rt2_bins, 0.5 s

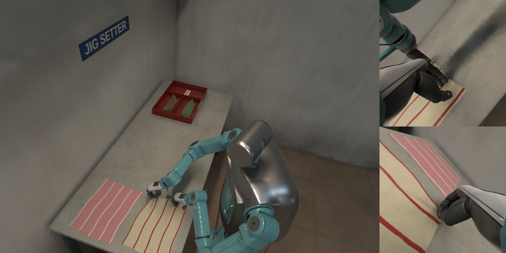R 516 -135 22, 0 0 -100, 96 -27 0, 0, tips 16 45 120, 20 55 123, 4 57 123. L 366 -75 21, 1 0 -100, -85 53 -1, 23, tips 15 -27 124, 21 -65 126, 4 -66 126. Base. Camera 428 683 1292, -8 -75 -66, -100 5 6

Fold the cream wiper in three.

0 129 129 139 128 128 128 254 126 121 133 128 132 131 128 127 130 129 130 138 128 128 128 248 128 123 128 128 137 128 128 135 128 128 128 128
